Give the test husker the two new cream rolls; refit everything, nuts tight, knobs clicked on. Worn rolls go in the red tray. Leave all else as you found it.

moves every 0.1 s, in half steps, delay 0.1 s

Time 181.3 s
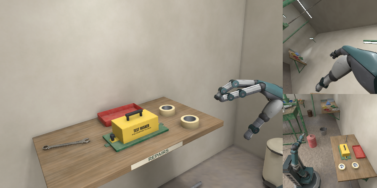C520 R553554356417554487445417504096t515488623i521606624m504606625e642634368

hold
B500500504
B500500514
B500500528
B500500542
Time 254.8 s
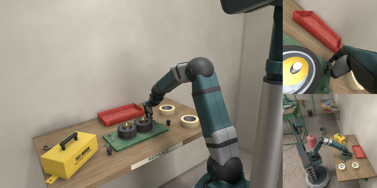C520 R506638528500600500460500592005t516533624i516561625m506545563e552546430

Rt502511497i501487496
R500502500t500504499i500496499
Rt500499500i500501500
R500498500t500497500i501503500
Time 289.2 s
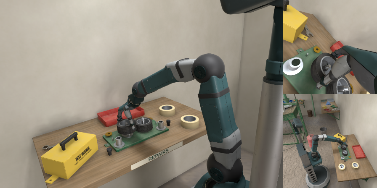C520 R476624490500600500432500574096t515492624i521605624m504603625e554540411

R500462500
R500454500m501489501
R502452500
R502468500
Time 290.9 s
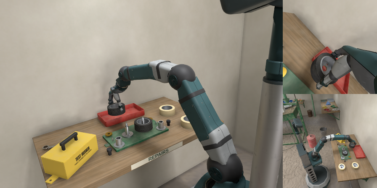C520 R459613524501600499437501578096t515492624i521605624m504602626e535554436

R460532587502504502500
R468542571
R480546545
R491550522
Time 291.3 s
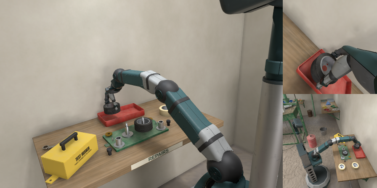C520 R450621542500600499439501579096t515492624i521605624m504602626e524573452

R499552506t500526503i498484503
R500550500
R500538500
R500522500
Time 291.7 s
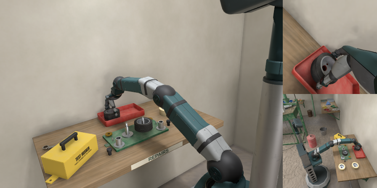C520 R449632545500600500439500579096t515493624i520604624m504603626e523577454

R502508500
hold
hold
hold
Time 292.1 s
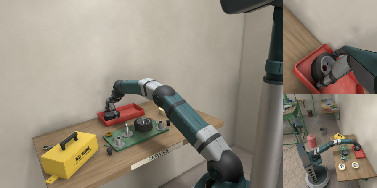C520 R449636545500600500439500579095t515493624i520604624m504603626e523577454

R500500498t499513502i500493502m501494500
Rt501500500i500499500m500499500
Rt500498500i500502500m500502500
R500496500t500497499i500504499m500504499
R500486500t500493497i500509495m500511495
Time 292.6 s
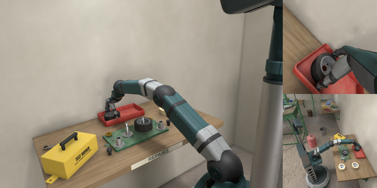C520 R449636545500600500439500579096t515490624i521606624m504604626e523577454

R500478500t500490494i500508495
R502466500t500489493i500506496m500505497
R506460497498502500500i501503498m500501500
R523460493t500500501i501502498
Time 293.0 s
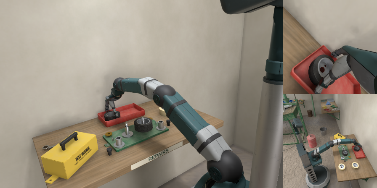C520 R449631545500600500439500579096t515479618i520612622m504614621e523576454

R545468487500504500500t500503501
R572474479500506500500t502502501
R591482472500510500500t500501500
R603488469500512500500
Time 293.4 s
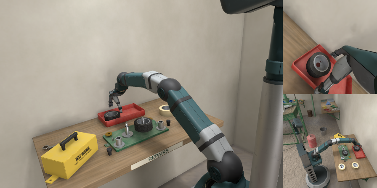C520 R456625543500600500441500581096t515480619i521610622m504614622e529566449

R606494468498512498500
R607498470498512498500
R607500470500514498500
R609502470500514500500
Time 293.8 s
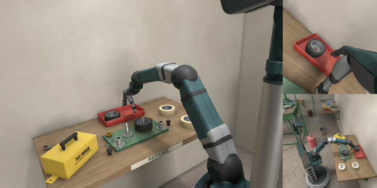C520 R480623536500600500450500586096t516481619i521610622m504614622e542552438

R609504470500516498500
R609506472498516498500
R609506472498516498500
R609506470498518498500
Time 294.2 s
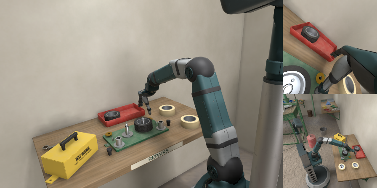C520 R500623530499600501458499591096t515481619i521610622m504614622e553544428

R609506470500518498500
R609508472500520498500
R609508472500520500500
R611508472498522498500
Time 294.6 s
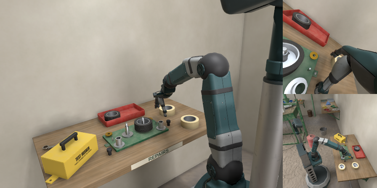C520 R526625523499600500473499596096t515481619i521610622m504614622e561540417

R611508472498522498500
R607510472500522498500
R601508473500522498500
R586506477500518498500
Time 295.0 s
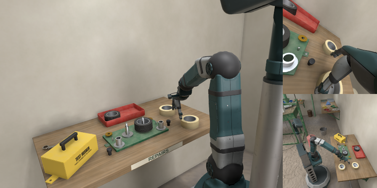C520 R548627517499600500489500599096t515481619i521610622m504614622e565538409

R564506484500514498500
R537502492500508500500
hold
R506500501
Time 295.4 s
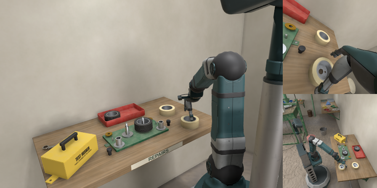C520 R561628513500600500500499600096t515481619i521610622m504614622e566538405

hold
hold
hold
R502514500t500505503i500491503m500494503
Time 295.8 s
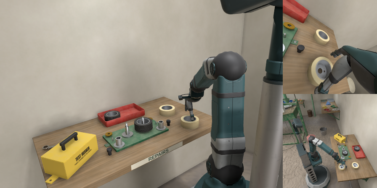C520 R562628514500600500500500600096t515481619i521610622m504614622e566538405

R502528500498500500500
R502534502t500505503m500494503
R500532502500500500500t500505502i500499499m500495501
R500530498t500506502i500501499m500495501
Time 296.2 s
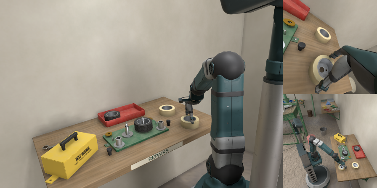C520 R562632514500600500500500600096t515485622i521599626m504608625e566538407

R502532498i500505499m500495500
R501520496t500504501m500495500
Rm500495500
Rm500495500
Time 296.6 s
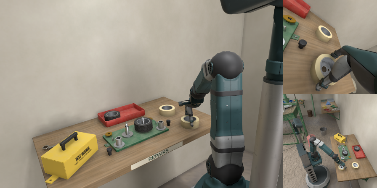C520 R562636514500600501500499600096t515489623i521604625m504601625e566538409

Rt500508502i500497501m500498500
Rt500519504i500490503m500496501
Rt500529504i500484504m500492501
Rt500531503i500482504m501490501
Ri499482504
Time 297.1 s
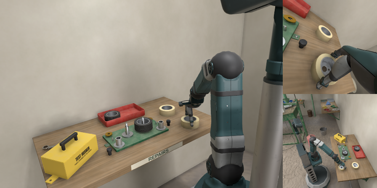C520 R562636514500600500500500600093t515493625i521603625m504600626e566538409

Rt501528502m500490500
R500506500i499482503
R500496500
R498484500
R483464496498496500500
